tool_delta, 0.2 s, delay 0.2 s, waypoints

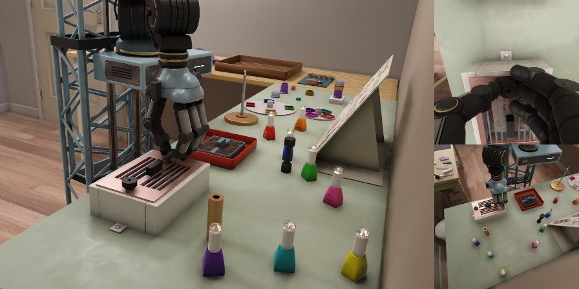R -75 315 775, 2 100 -1, 86 -3 -50, 23, tips 0 -21 175, 30 14 176, 0 25 178, -30 16 176. Camera 407, 2 36 93, 100 -6 0

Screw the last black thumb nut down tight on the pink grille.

R501501499500498593486t500509497i500501500m500489497r500500500
